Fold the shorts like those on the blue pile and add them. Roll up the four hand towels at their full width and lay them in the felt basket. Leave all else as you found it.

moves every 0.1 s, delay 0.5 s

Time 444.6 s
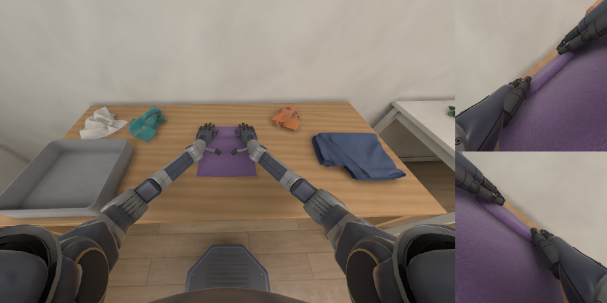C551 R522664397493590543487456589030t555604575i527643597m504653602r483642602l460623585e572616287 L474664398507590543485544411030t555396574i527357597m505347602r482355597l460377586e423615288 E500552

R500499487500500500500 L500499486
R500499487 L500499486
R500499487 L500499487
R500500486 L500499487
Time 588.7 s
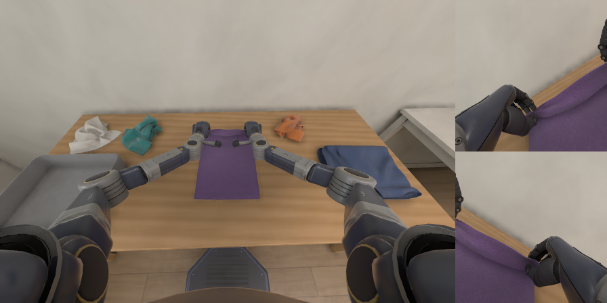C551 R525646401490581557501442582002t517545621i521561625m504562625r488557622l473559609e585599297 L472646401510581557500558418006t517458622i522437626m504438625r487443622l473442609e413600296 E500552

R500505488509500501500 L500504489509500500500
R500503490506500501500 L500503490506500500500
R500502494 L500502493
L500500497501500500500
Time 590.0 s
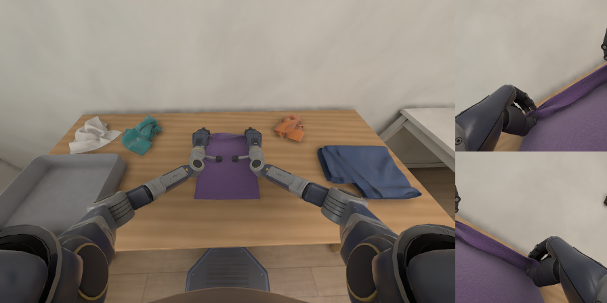C551 R525649395490566575503425566002t517545621i521562625m504562625r488557622l473559609e583611287 L472649395510566575503575434005t517457622i522437626m504437625r487443622l473442609e415613286 E500552

R501499496 L500500495
R500500496 L500499495
hold
hold
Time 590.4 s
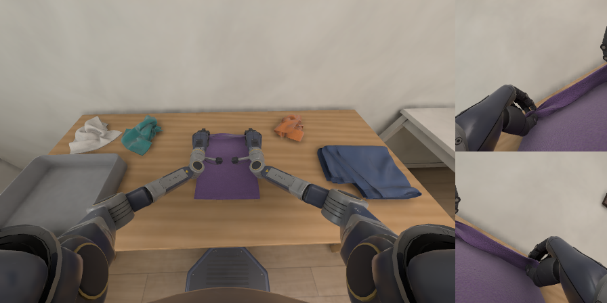C551 R525649394490565576503424565002t517545621i521562625m504562625r488557622l473559609e583612286 L472650394510565576503576435005t517457622i522437626m504437625r487443622l473442609e415613284 E500552

hold
R500496500496500499500 L500497500496500500500e497495504
R500494501492500499500t500506498 L500494501492500500500t500491497i499511497m500504499
R500494501490499500500t500505498i500492498m500497499 L500494501490501501500t500493498
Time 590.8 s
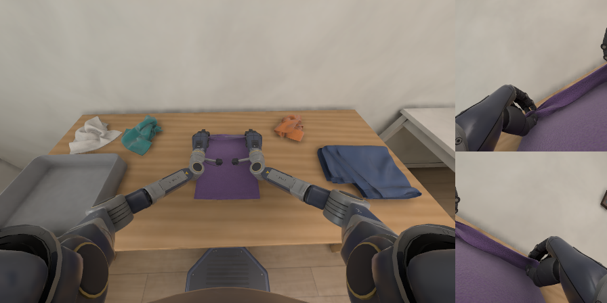C551 R525649392490564576503424565002t517545621i521562625m504562625r488557622l473559609e584611285 L472650392510564576503576435005t517457622i522437626m504437625r487443622l473442609e415614283 E500552

R500496499489499500500t500504499i500493498 L500496500490501501500t499494498i499510497m500503499
R501497499490499499500t500503499m500498499 L500497499490501500500t499495498i499509497r500501500
R500498499490499499500 L500498499489501500500t499495499
R500498499490499500500t499500500i500495499m500498500r500501500l500501500 L500498499490501501500t499498499i499507498m500502499r500499500l500499500
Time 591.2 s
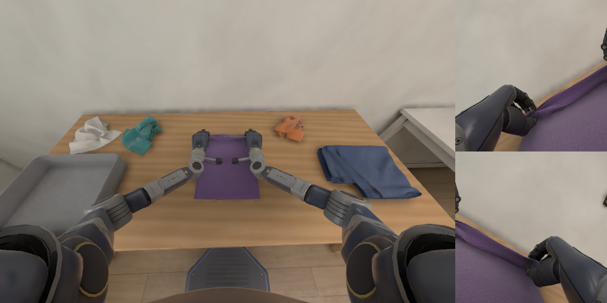C551 R525649392491567573503427568002t517545621i521562625m504562625r488557622l473559609e584611285 L472649392510567573503573432005t517457622i522437626m504437625r487443622l473442609e414613284 E500552

R500498499491499500500t499494501i500498499m500499500r500503500l500503500 L500498499492501501500t499504501i500503499m500501500r500497500l500496500
R500499499492499499500t498489502i500499500r500504500l500504500 L500499498492501500500t499507501i500501499r500495500l500495500
R500499499492499499500t498488502i500502500m500501500r500505500l500505500 L500499498492501500500t499508501i500499500m500499500r500494500l500494500
R500498498490500499500t499490502e503478516 L500498499490501501500t499507501m500499500r500496500
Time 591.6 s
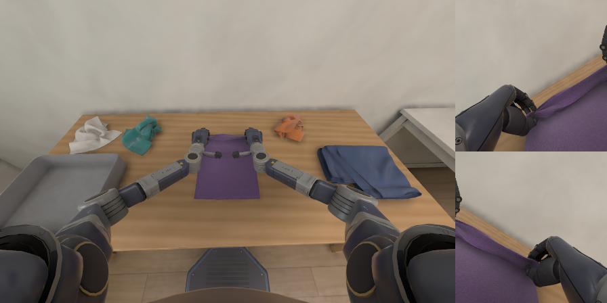C551 R526648392490578562501438578002t517544622i521561625m504562625r488557622l473559609e587608287 L472649392510578562502562421006t517459623i521438626m504438625r487443622l473442609e411610286 E500552

R500498498489499499500i500503500m500503500r500503500l500504500 L500499499488501501500t499507500i500497500m500497500r500496500l500496500
R499499498489499500500t500498500i500502500 L500499498488501501500t500503500i500498500m500498500l500498500e498474518
R500499498489499500500t500498500i500503500m500503500r500503500l500503500 L501499497489501500500t500502500i500497500m500497500r500497500l500497500
R500499498490499499500 L500499497490501500500
